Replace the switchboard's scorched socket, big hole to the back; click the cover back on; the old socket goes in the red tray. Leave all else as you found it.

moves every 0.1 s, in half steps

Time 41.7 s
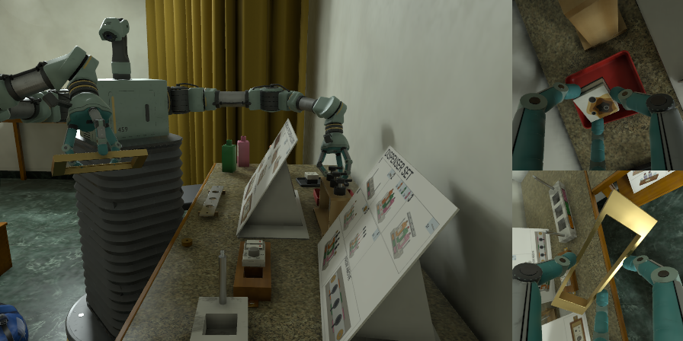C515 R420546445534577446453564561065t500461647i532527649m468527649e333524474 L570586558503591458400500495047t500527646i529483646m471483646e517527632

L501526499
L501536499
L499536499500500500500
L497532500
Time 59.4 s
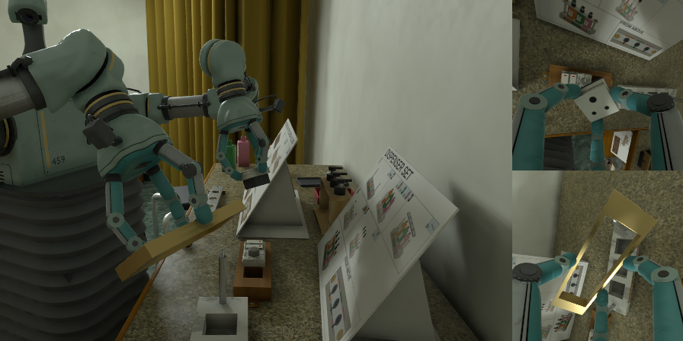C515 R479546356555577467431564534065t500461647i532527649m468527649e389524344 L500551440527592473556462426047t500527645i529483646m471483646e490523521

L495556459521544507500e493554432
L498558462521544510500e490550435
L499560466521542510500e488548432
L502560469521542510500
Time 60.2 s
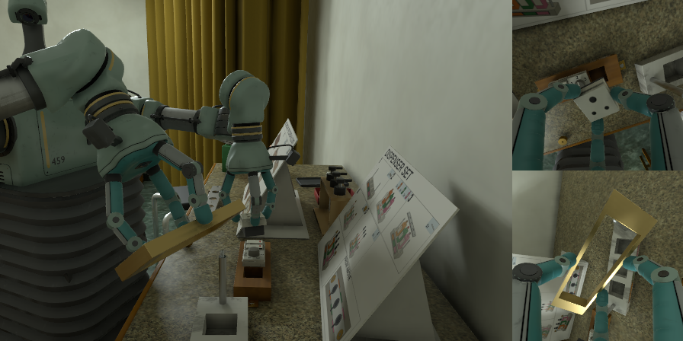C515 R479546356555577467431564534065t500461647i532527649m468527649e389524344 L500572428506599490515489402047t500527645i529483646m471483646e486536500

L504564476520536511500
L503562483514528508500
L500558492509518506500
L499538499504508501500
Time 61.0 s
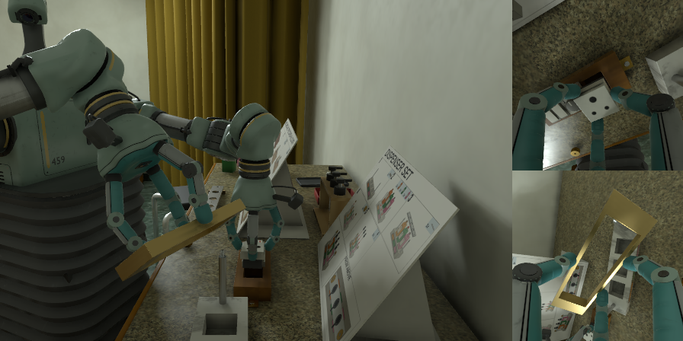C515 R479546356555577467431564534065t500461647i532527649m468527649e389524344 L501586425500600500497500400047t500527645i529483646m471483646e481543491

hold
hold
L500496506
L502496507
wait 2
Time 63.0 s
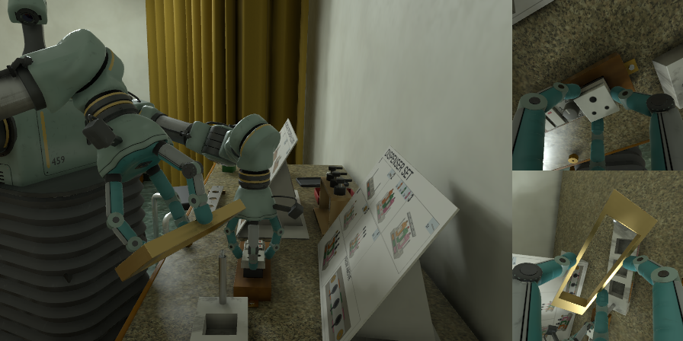C515 R479546356555577467431564534065t500461647i532527649m468527649e389524344 L501591425500600501499501400047t500527646i529483646m471483646e481547491

L499506504
L499506504
L499510504
L500510503
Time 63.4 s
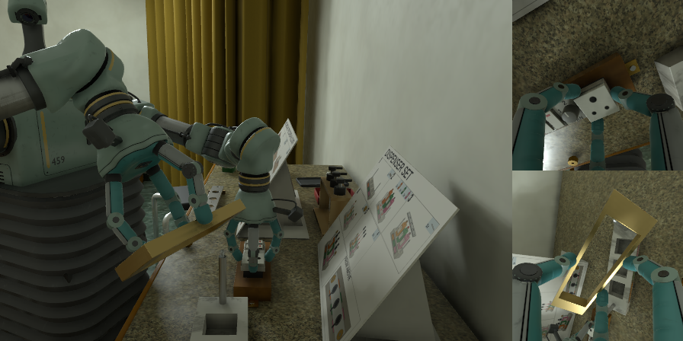C515 R479546356555577467431564534065t500461647i532527649m468527649e389524344 L501592425500600501499501400047t500527646i529483646m471483646e481548491

L497510503
L497510503
L497510503
L499512504
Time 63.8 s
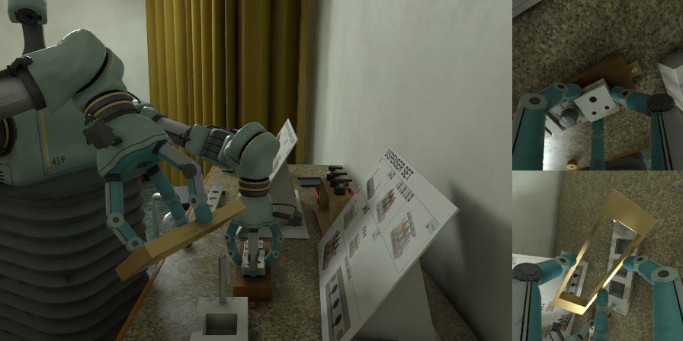C515 R479546356555577467431564534065t500461647i532527649m468527649e389524344 L501595425500600501499501400047t500527646i529483646m471483646e480550491

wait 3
Lt500496499i484506495m516505495
Lt500499500i493501499m507501499
Lt500501500i501500500m499500500
Lt500502500i502499500m498499500
Lt500503500i502498500m498498500
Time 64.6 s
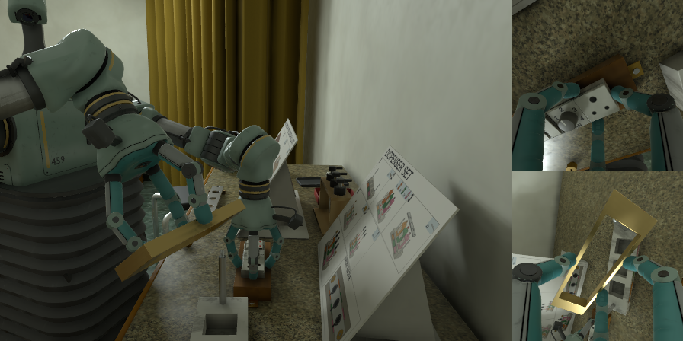C515 R479546356555577467431564534065t500461647i532527649m468527649e389524344 L501596425500600501499501400051t500529646i531483647m469483647e480550491

Lt500504500i503497500m497498500
Lt500511500i507495500m493495500
Li505497500m494496500
Lt500508501i503499500m497498500
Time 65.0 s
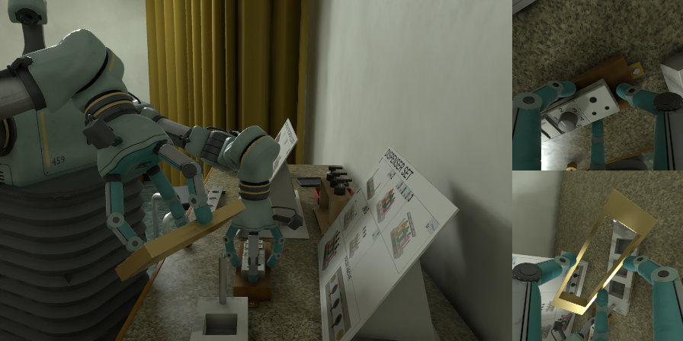C515 R479546356555577467431564534065t500461647i532527649m468527649e389524344 L501596425500600501499501400065t500538646i536479647m464479647e480550491

hold
L497494503
L497478503
L497456506499498499500
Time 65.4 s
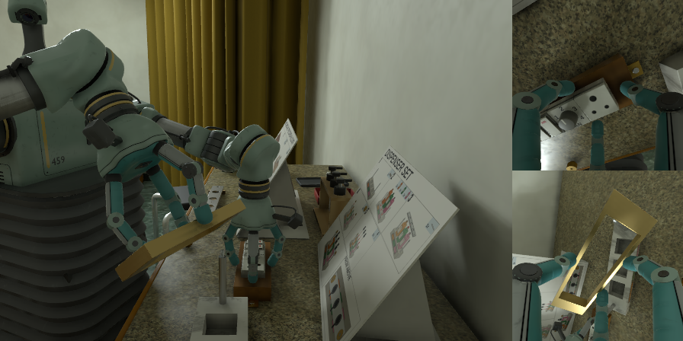C515 R479546356555577467431564534065t500461647i532527649m468527649e389524344 L501595425500600501499501400069t500542647i537479647m463478647e480550491

L496438521490494490500
R497496506 L492432540480490481500
R498500523500498500500 L488438558473488474500
R498504548501494501500 L484444568468486469500e530518613
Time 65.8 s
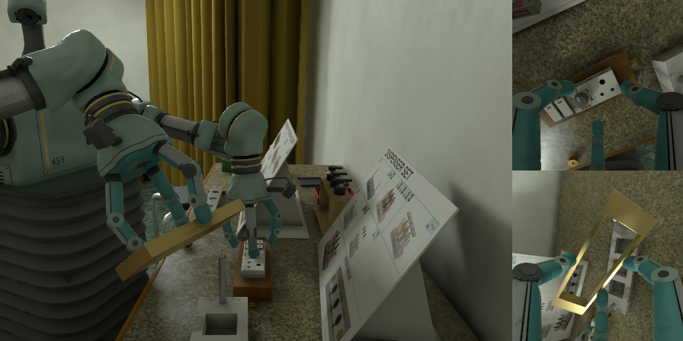C515 R479546357555577468431564534065t500461647i532527649m468527649e389524344 L501584431511599490503490401069t500542647i537479647m463479647e485547501

R497510581506490503500 L481448574466484469500
R498514606507486504500 L480446578466482469500
R495514626507482504500 L479438591468478472500
R495512637506478503500 L476428602471476475500
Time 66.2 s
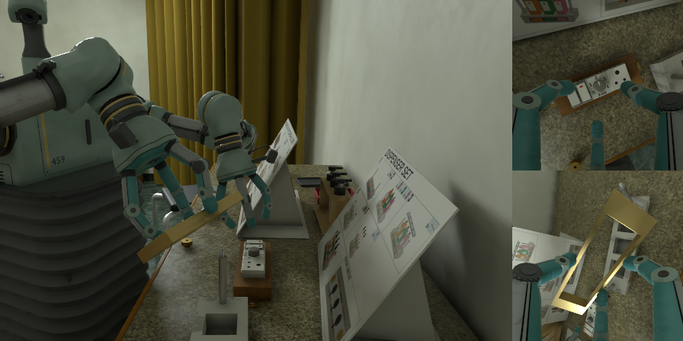C515 R479549374556579475427561530065t500461647i532527649m468527649e394524346 L498575443530592474511470405069t500542647i537479647m463479647e489549520

R494508642504476504500 L476420614480472483500
R494504644504476504500 L475416618486472492500
R495504643506474506500 L475414618494470500500
R501510640506474508500 L475414618496470504500
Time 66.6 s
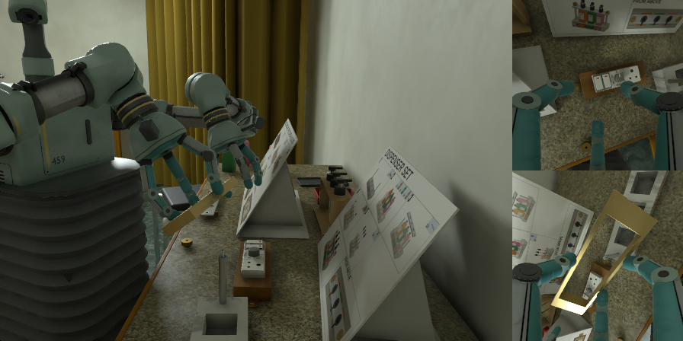C515 R478550398557581485422559521065t500461647i532527649m468527649e404523352 L495562462540587472523461411068t500542647i537479647m463479647e490537539

R511524636506474517500 L477414616496468504500e483402595
R526538628506476525500 L478414618494466503500e473408599
R539552615505480535500 L478416615493466499500e466418598
R550564598506482542500 L478418612491466494500
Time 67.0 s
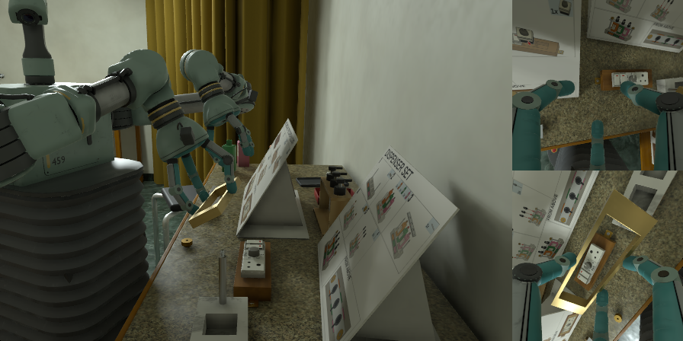C515 R483557418545589494412546512065t500461647i532527649m468527649e419523363 L492548481544587476540457419068t500542647i537479647m463479647e487521556

R555570581505486547500 L479430594493470493500
R559574565505488547500 L481444574494476494500
R562574557505490547500 L488464544496484496500
R562578551504492545500 L493480521499492499500
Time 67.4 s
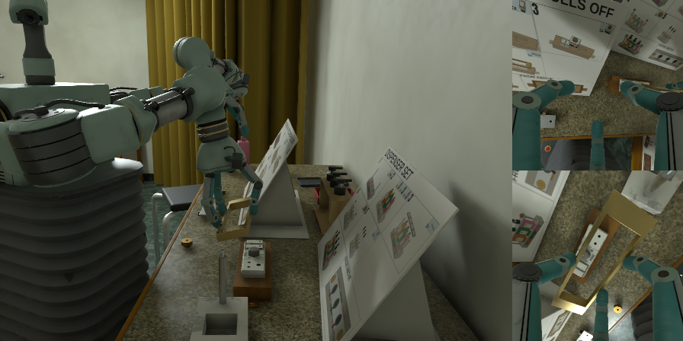C515 R492570430519598499402519506065t500461647i532527649m468527649e432526378 L490540493550584479548453426068t500542647i537479647m463479647e480511568

R559580548504492545500
R550584543504494540500
R534578531502496527500
R516568515500498514500 L496496499
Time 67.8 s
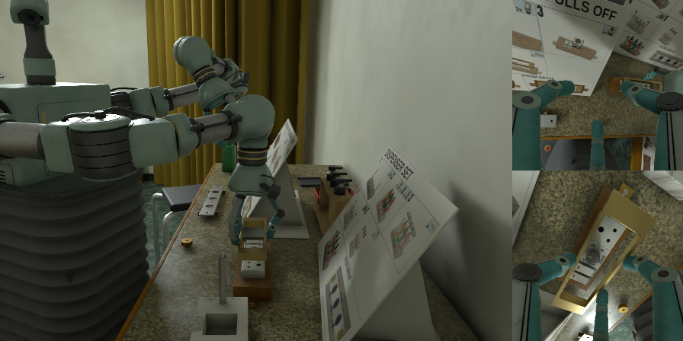C515 R500584437498600501400498503065t500461647i532527649m468527649e442529396 L490540494550584480549453426068t500542647i537479647m463479647e480510569

R504546504
R499522499
hold
hold
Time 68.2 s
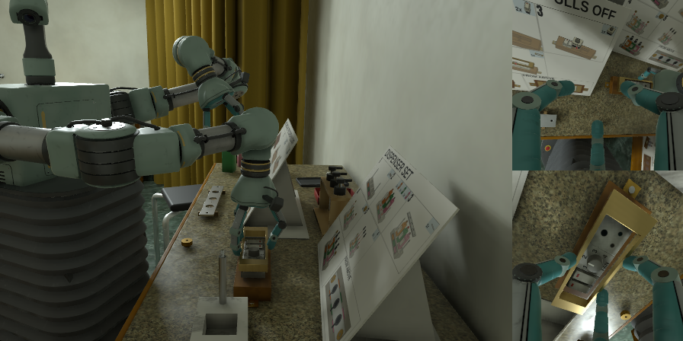C515 R500588437497600500400497503065t500461647i532527649m468527649e443532398 L489540494550584480549453426068t500542647i537479647m463479647e480510569

hold
hold
hold
R496498496 L496496496
hold
